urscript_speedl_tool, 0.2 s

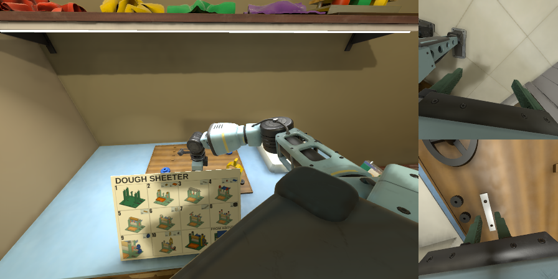R -51 569 471, 1 100 -1, 3 1 100, 29. L -255 1025 -287, 1 100 0, -83 0 -55, 110. Base. Camera 1442, 0 59 81, 100 0 0

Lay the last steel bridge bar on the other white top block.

speedl(in_tool([-0.012, 0.000, 0.041, 0.00, 0.02, 0.00]), a=5) # right
rq_move(188) # right
speedl(in_tool([0.000, 0.000, 0.000, 0.00, 0.00, 0.00]), a=5) # left
rq_move(0) # left
set_base([0.000, 0.000, 0.00])
